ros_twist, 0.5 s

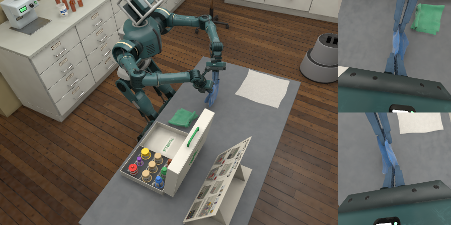R 585 -152 158, 23 49 -84, 97 -2 25, 6. L 582 -66 159, 22 -54 -82, -97 1 -26, 5. Base. Camera 1055 -1300 1343, -38 56 -74, 87 49 -8

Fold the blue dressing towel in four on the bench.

right_twist: {linear: {x: -0.028, y: -0.009, z: 0.028}, angular: {x: 0.00, y: 0.07, z: 0.35}}
right_gripper: {position: 0.007}
left_twist: {linear: {x: -0.054, y: -0.015, z: 0.028}, angular: {x: 0.00, y: 0.07, z: 0.35}}
left_gripper: {position: 0.007}
cmd_vel: {linear: {x: 0.000, y: 0.000}, angular: {z: 0.000}}
